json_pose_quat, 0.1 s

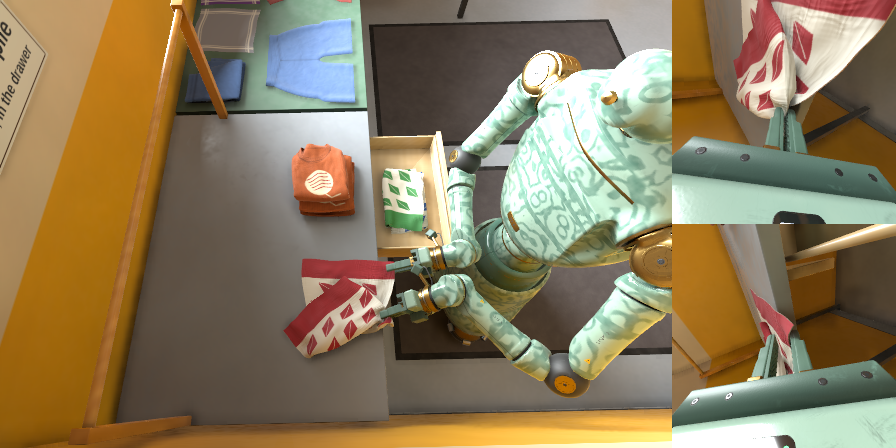R 504 22 812, 92 -12 -38, -38 7 -92, 19. L 563 149 831, 79 -2 -61, -60 14 -79, 4. Base. Camera 737 320 1896, -9 -40 -91, -97 24 -1
{"right": {"position": [0.504, 0.022, 0.812], "rotation": [0.370, -0.544, 0.629, -0.414], "gripper": 0.019}, "left": {"position": [0.563, 0.149, 0.831], "rotation": [0.328, -0.586, 0.679, -0.297], "gripper": 0.004}, "base": [0.000, 0.000, 0.000]}

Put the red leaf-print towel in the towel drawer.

{"right": {"position": [0.488, 0.024, 0.815], "rotation": [0.371, -0.544, 0.628, -0.415]}, "left": {"gripper": 0.000}}
